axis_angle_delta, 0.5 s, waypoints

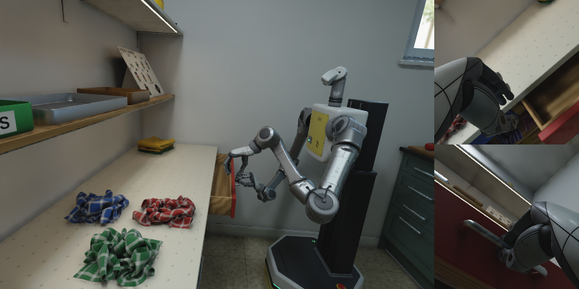R 507 -136 714, 100 -4 -7, 7 0 100, 0, tips 18 46 132, 25 54 134, 7 49 133, -12 54 130. L 567 219 903, 13 -3 -99, -97 20 -14, 26, tips 15 -30 134, 25 -72 136, 7 -72 135, -11 -72 132. Base. Camera 672 1265 1313, -2 -97 -26, -100 0 7

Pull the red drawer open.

right position: -4.8 0.3 0.3; rotation: 0.53 -0.85 0.07 0.8; gripper: 0.0; thumb: 0.4 3.3 -1.8; index: -0.4 -1.8 -0.9; middle: -0.1 -0.6 -0.4; ring: 0.0 -0.2 -0.1
left position: -0.1 0.0 0.0; gripper: 2.6; thumb: 0.0 0.1 0.0; index: 0.0 0.0 0.0; middle: 0.0 0.0 0.0; ring: 0.0 0.1 0.0
base: 0.0 0.0 0.0
